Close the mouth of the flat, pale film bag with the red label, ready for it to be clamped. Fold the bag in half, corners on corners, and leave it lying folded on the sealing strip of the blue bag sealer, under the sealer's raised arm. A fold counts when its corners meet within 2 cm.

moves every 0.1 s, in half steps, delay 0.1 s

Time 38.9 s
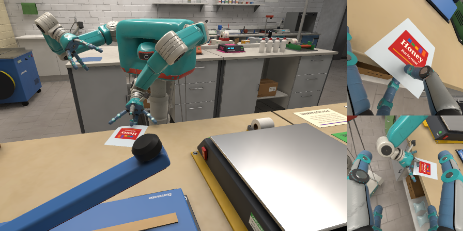C525 R412540476576563482453532418126t500427623i572500623m500572623r428500623e353540546 L461601439495549413490413452006t500507623i596500608m500487625r404500608e501524450

hold
hold
hold
hold
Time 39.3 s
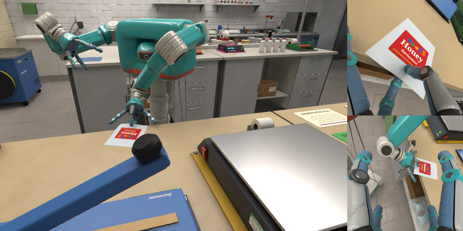C525 R412540476576563482453532418126t500427623i572500623m500572623r428500623e353540546 L461601439495549413490413452001t500507623i596500608m500493624r404500608e501524450

hold
hold
L502482498504506504500
L502468494510510508500
L502462490518508507500
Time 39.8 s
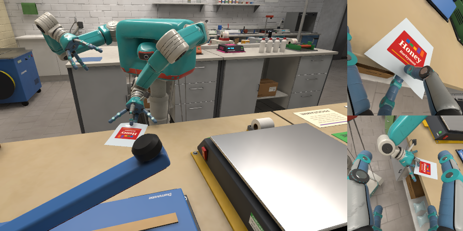C525 R412540476576563482453532418126t500427623i572500623m500572623r428500623e353540546 L461598439492550414491414450000t500507623i596500608m500493624r404500608e502523449

L500464488526504503500
L499466486532500497500e547442488
L497468484536500495500e546446492
L497470482536500495500e546450494
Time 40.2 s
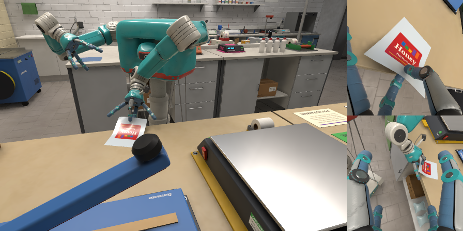C525 R412540476576563482453532418126t500427623i572500623m500572623r428500623e353540546 L460592436490567426490425434000t500507623i596500608m500493624r404500608e512512445

L499474478536500495500e540458498
L497476478536500493500
L497480476536500493500
L497482474536500495500
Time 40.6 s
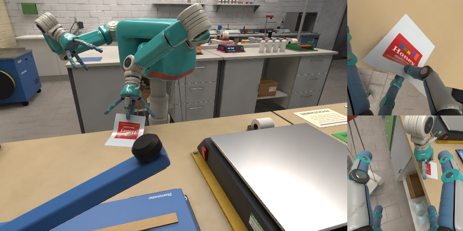C525 R412540476576563482453532418126t500427623i572500623m500572623r428500623e353540546 L460588432493584447487446417000t500507623i596500608m500493624r404500608e521503445

L497484472536500495500
L495486472536500495500
L495490472538500495500
L495492470538500495500
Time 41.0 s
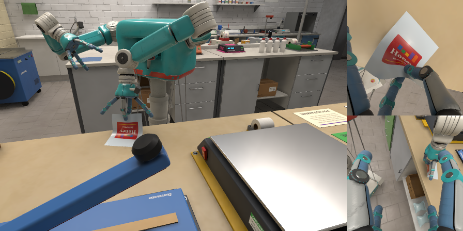C525 R412540476576563482453532418126t500427623i572500623m500572623r428500623e353540546 L459585426496596471486471405000t500507623i596500608m500493624r404500608e525501444

L497496470536502493500
L495500470536502493500
L495502470536500495500
L495506468536500495500
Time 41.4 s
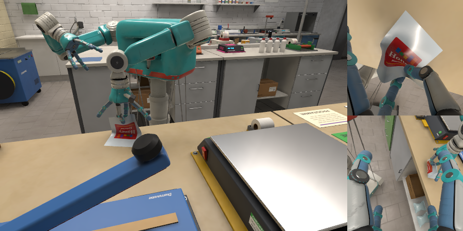C525 R412540476576563482453532418126t500427623i572500623m500572623r428500623e353540546 L458585419501600499485499401000t500507623i596500608m500493624r404500608e523507444

L495508468532500495500
L497506482520500497500
L500500494
hold
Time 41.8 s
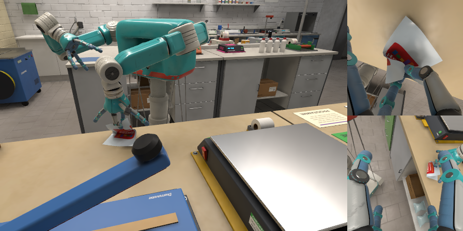C525 R412540476576563482453532418126t500427623i572500623m500572623r428500623e353540546 L457587415504598519486519403000t500507623i596500608m500493624r404500608e513516445

hold
hold
hold
hold
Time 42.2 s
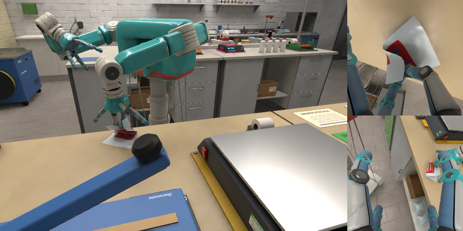C525 R412540476576563482453532418126t500427623i572500623m500572623r428500623e353540546 L457587414504598518486519403000t500507623i596500608m500493624r404500608e513516445

hold
hold
hold
hold
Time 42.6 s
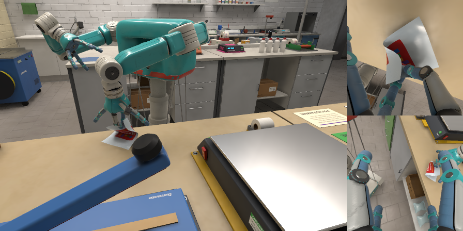C525 R412540476576563482453532418126t500427623i572500623m500572623r428500623e353540546 L457587414504598518486519403000t500507623i596500608m500493624r404500608e513516445

hold
hold
hold
hold
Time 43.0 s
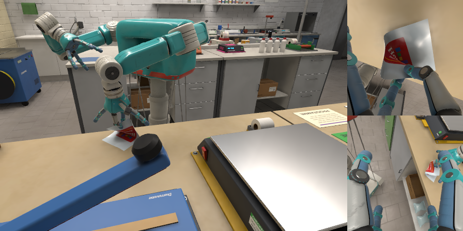C525 R412540476576563482453532418126t500427623i572500623m500572623r428500623e353540546 L457587414504598518486518403000t500507623i596500608m500493624r404500608e513516445

hold
hold
hold
hold
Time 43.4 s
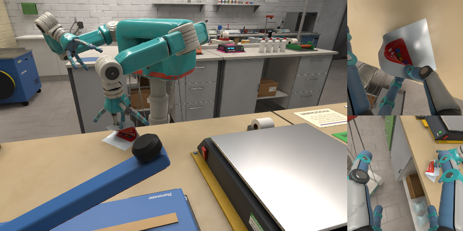C525 R412540476576563482453532418126t500427623i572500623m500572623r428500623e353540546 L457587414504598518486518403000t500507623i596500608m500493624r404500608e513516445

hold
hold
hold
hold
L500498502500488502500
